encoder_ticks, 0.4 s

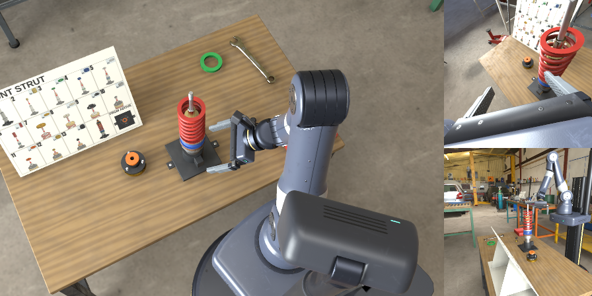R joints 35 28 132 80 51 26, 366 -6 304, 52 57 -64, 75 -67 1, 110. Torso joints 541. Base. Camera -39 360 1584, 28 -28 -92, -64 -77 4
2446,2363,3547,2960,2624,2342,110,541,0,0,2048

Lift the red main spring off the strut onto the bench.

2534,2585,3471,3184,2785,2138,110,541,0,0,2048
